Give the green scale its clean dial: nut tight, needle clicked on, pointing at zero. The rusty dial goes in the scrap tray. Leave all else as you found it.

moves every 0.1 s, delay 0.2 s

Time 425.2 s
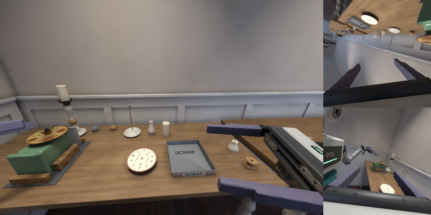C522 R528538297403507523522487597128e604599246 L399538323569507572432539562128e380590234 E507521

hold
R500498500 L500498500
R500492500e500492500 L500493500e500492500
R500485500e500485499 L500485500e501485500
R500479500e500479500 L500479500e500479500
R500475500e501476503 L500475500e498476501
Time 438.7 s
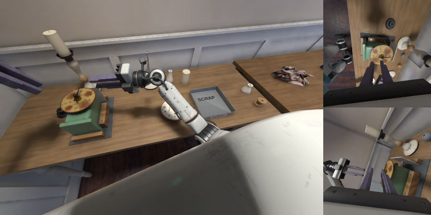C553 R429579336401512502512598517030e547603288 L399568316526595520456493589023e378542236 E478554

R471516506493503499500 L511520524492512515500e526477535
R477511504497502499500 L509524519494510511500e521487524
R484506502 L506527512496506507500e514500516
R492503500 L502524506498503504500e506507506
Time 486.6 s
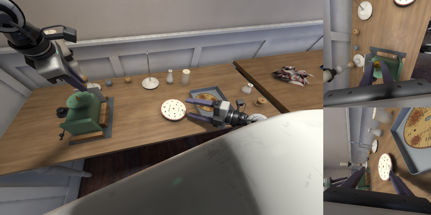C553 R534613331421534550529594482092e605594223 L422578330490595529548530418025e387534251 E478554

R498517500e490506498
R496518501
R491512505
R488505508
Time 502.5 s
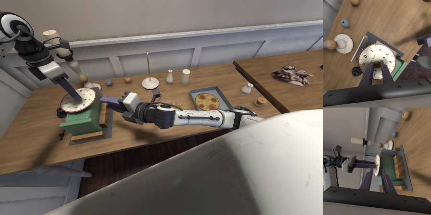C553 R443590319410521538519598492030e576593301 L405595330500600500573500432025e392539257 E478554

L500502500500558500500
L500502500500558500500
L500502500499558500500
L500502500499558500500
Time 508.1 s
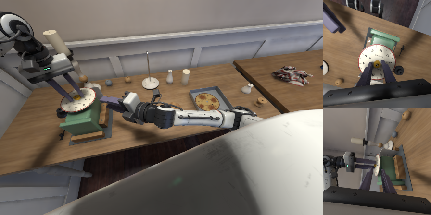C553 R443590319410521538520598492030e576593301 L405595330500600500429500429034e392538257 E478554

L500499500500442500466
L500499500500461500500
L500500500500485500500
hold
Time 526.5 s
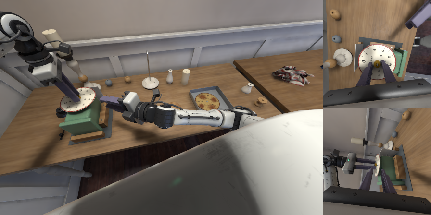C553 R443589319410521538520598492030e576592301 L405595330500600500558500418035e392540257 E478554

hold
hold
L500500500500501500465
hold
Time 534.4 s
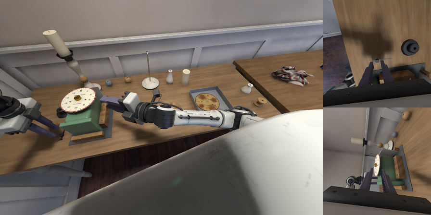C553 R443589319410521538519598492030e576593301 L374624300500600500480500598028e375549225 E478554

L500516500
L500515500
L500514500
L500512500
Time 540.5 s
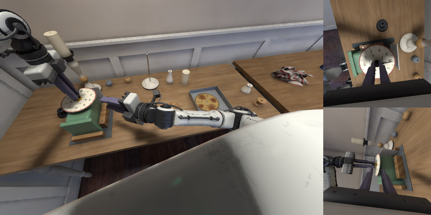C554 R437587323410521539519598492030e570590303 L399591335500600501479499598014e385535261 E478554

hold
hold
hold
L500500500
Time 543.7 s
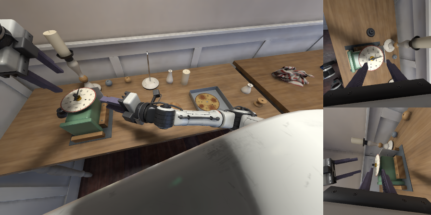C553 R443590319410521538520598492030e576593300 L406570328489594533480465592070e381531242 E478554

hold
hold
hold
hold
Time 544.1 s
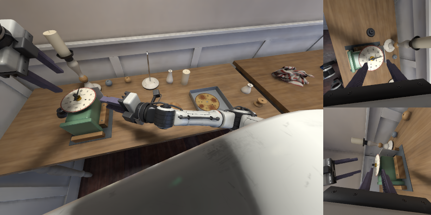C553 R443590319410521538520598492030e576593300 L406570328489594533480466592070e381531242 E478554

hold
hold
hold
hold
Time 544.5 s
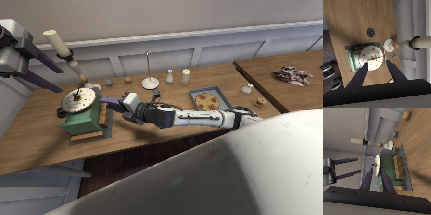C553 R443590319410521538519598492030e576593300 L406570328489594533480466592070e381531242 E478554

done
